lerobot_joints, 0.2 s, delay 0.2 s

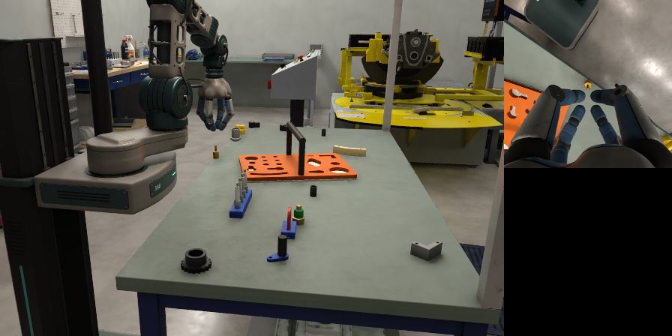R joints -58 -21 1 125 0 55 -4, 202 429 116, 0 0 -100, 12 99 0, 21, tips 0 -20 157, 20 0 157, 0 20 158, -20 0 158. Torso joints 590. Base. Camera 613 -1022 436, -18 94 -30, 98 19 0
{"j1.pos": -58.1, "j2.pos": -21.0, "j3.pos": 0.7, "j4.pos": 124.7, "j5.pos": -0.1, "j6.pos": 54.6, "j7.pos": -4.2, "grip.pos": 13, "thumb_x.pos": 0.0, "thumb_y.pos": -19.8, "thumb_z.pos": 157.0, "index_x.pos": 19.6, "index_y.pos": 0.0, "index_z.pos": 157.2, "middle_x.pos": 0.0, "middle_y.pos": 20.3, "middle_z.pos": 157.6, "ring_x.pos": -20.4, "ring_y.pos": 0.0, "ring_z.pos": 157.5, "t1.pos": 590.5, "forward.pos": 0.0, "left.pos": 0.0, "turn_left.pos": 0.0}

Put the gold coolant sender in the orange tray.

{"j1.pos": -57.8, "j2.pos": -21.7, "j3.pos": 7.6, "j4.pos": 129.0, "j5.pos": -0.1, "j6.pos": 43.5, "j7.pos": -5.0, "grip.pos": 13, "thumb_x.pos": 0.0, "thumb_y.pos": -19.6, "thumb_z.pos": 156.9, "index_x.pos": 20.5, "index_y.pos": 0.0, "index_z.pos": 157.2, "middle_x.pos": 0.0, "middle_y.pos": 21.0, "middle_z.pos": 157.0, "ring_x.pos": -21.1, "ring_y.pos": 0.0, "ring_z.pos": 157.2, "t1.pos": 590.5, "forward.pos": -0.1, "left.pos": 0.0, "turn_left.pos": 0.0}
